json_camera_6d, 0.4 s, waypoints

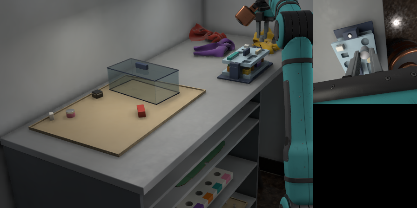R 470 -305 2038, 5 91 41, 83 18 -53, 21. Base. Camera 735, -6 -91 -41
{"arm": {"position": [0.470, -0.305, 2.038], "rotation": [0.556, -0.365, 0.747, 0.830, 0.184, -0.527], "gripper": 0.021}, "base": [0.000, 0.000, 0.000]}

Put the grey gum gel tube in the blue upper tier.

{"arm": {"position": [0.475, -0.295, 2.045], "rotation": [0.554, -0.370, 0.746, 0.830, 0.182, -0.527], "gripper": 0.016}, "base": [0.000, 0.000, 0.000]}
